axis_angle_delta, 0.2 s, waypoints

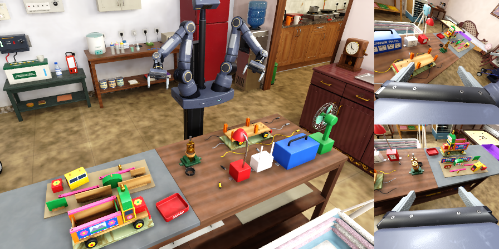R 229 -451 341, 76 -29 -59, -22 -96 18, 110. L 367 192 358, 54 -74 -40, -68 -66 31, 110. Base. Camera 1691 -900 995, -77 35 -53, 41 91 0

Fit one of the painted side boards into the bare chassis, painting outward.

right position: 0.0 0.1 0.1; rotation: -0.85 -0.20 0.49 0.1
left position: 0.0 0.1 0.0
base: -0.7 -6.1 3.9
